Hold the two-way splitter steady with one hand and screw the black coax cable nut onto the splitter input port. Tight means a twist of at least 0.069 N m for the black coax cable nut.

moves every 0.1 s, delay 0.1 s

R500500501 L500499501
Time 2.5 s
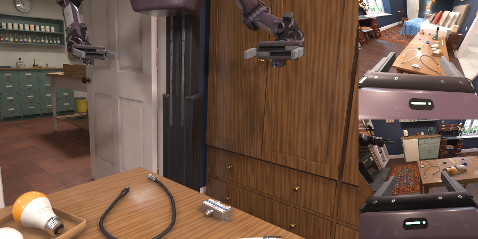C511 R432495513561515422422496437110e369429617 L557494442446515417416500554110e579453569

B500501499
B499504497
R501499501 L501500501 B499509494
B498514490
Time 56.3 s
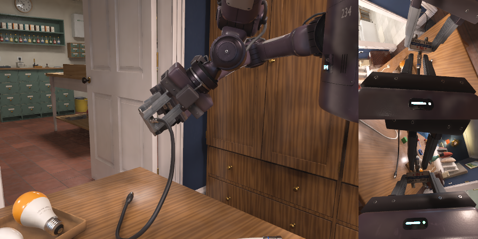C511 R485532415457529415450413496054e573490523 L486532409428568515570569519023e527451331

L504504500510495482500
L504502500513494476500
L504501500516492471500
L504501501518491468500
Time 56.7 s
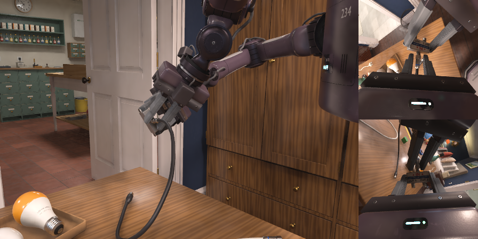C511 R485532415457529415450413496054e573490523 L487533409451584522585540535023e528457319

L504501501519491467500
L504500500519491467500
L504500500519491467500
L504500500520491466500
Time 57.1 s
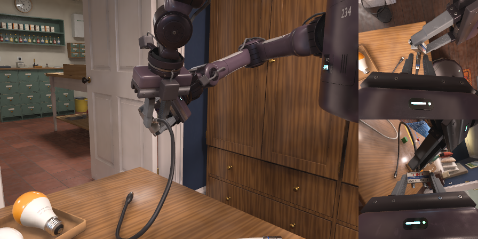C511 R485532415457529415450413496054e573490523 L488533410491590543584484551023e529467311

L504500500520491466500
L504499501519491467500
L505499501519491467500
L505499500519492466500
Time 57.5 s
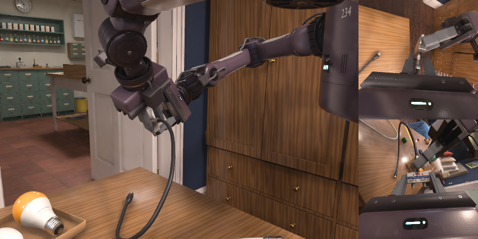C511 R485532415457529415450413496054e573490523 L488533410522573565560437550023e529477308

L504499500519492466500
L504499501519491467500
L505499501519491467500
L505498501519491466500
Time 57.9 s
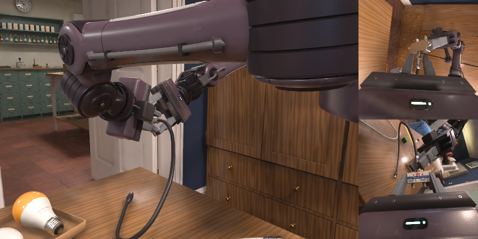C511 R485532415457529415450413496054e573490523 L489532410541529587506405529023e532498307

L504498502519491467500
L504498501519491467500
L504498501518492468500
L503499501517493472500
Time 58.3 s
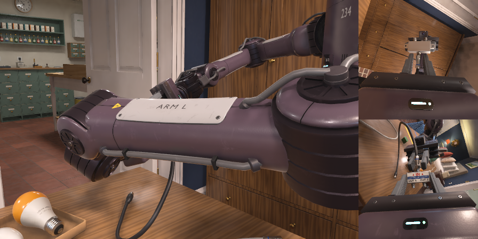C511 R485532415457529415450413496054e573490523 L489531410534490594461408504023e539515308

L502499501514494478500
L502499500510495483485
L502499500505497490500
hold
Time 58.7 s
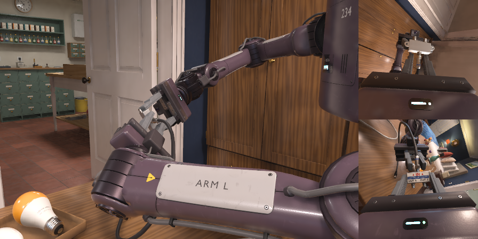C511 R485532415457529415450413496054e573490523 L488530411515461591431430481023e553534313

L502499499501500500500
hold
hold
hold
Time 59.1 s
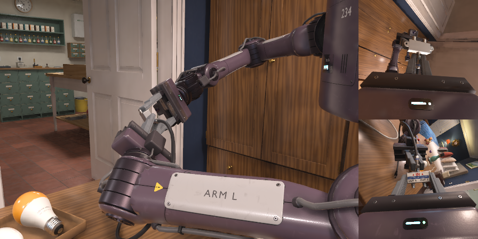C511 R485533415457529415450413496054e573490523 L488530411514460591430431480011e553534313

L504500499498501504497
L504500500495503509497
L504501500492505515497
L504501500489506520500
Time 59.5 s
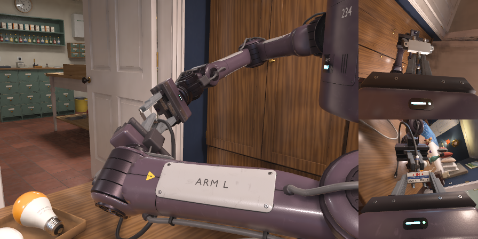C511 R485533415457529415450413496054e573490523 L489530411522469592439421488011e547528311

L505501500487507524500
L505501500485507526500
L505502500484508527500
L504503499484508528500
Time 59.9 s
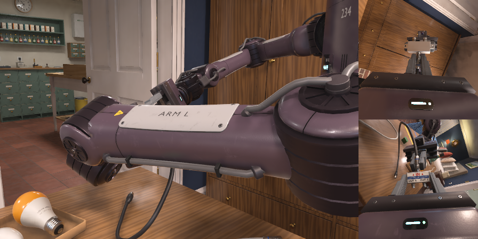C511 R485533415457528414450414496054e573490523 L489531411538501592474404511011e536508308

L504503499484508528500
L504503498484507528500
L503503498484507527500
L503503498484508527500
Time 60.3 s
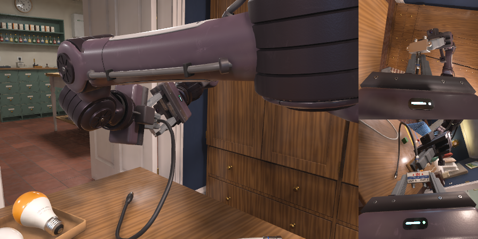C511 R485533415457528414450414496054e573490523 L489532410539539583519408535011e531490307

L502503499484508527500
L502503498484507527500
L502503498484507527500
L501503497484508527500
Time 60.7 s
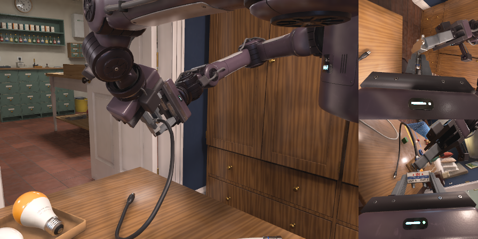C511 R485533415457529414450414496054e573490523 L489532410523571566559436549011e530476307

L501503498484508527500
L501503498484507527500
L501503498484507527500
L500503497484507527500
